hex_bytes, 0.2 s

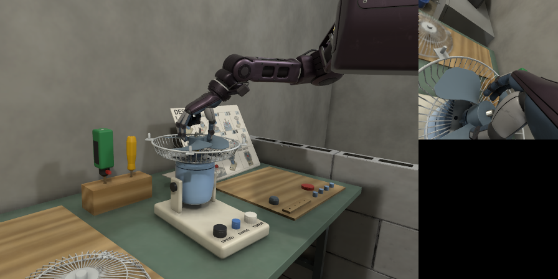R -26 137 717, -3 100 7, -97 -1 -22, 51, tips 13 7 104, 20 70 105, 6 72 105, -8 33 51, -18 33 46. Base. Camera 363, 1 20 98, 100 -4 0

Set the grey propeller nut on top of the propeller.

80080080080080080060A7FE81680080080080080080080080180481A8007FE81F800800800
